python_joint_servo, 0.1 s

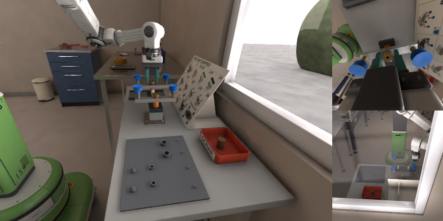R joints -92 57 99 120 -58 -100 -117, 630 126 166, -1 0 -100, 100 -3 -1, 36. Torso joints 561. Base. Camera 564 -649 395, 16 88 -45, 99 -16 3
arm.servo_j([-1.603, 0.998, 1.722, 2.096, -1.004, -1.738, -2.035])
arm.gripper.move(0.036)
torso.move(0.561)
base.move(0.000, 0.000, 0.000)

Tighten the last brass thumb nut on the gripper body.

arm.servo_j([-1.613, 0.972, 1.710, 2.096, -0.988, -1.758, -2.468])
